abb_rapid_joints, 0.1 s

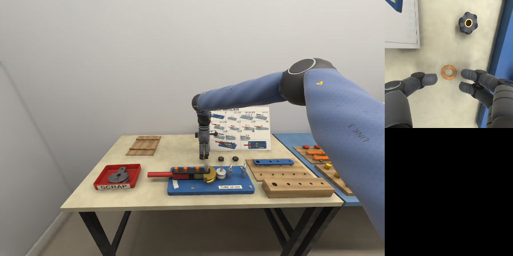R joints 111 -4 -124 70 -63 31 -31, 877 153 33, 0 0 -100, -96 -28 0, 45, tips 0 -35 159, 15 33 160, -15 33 160. Torso joints 588. Base. Camera 146 22 584, 86 23 -45, 26 -97 0
MoveAbsJ [111.1,-3.7,-123.8,70.1,-63.2,31.3,-31.3], vmax, fine, tool0;
g_MoveTo 44.9;
Set_thumb [0.0,-34.5,158.7];
Set_index [15.2,33.1,160.3];
Set_middle [-15.2,32.5,160.2];
Set_torso [587.7];
Set_base [0.0,0.0,0.0];

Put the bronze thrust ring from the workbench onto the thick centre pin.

MoveAbsJ [110.9,-3.7,-123.8,70.1,-63.1,31.0,-31.2], vmax, fine, tool0;
g_MoveTo 45.2;
Set_thumb [0.0,-34.8,158.7];
Set_index [15.2,33.2,160.3];
Set_middle [-15.2,32.7,160.1];
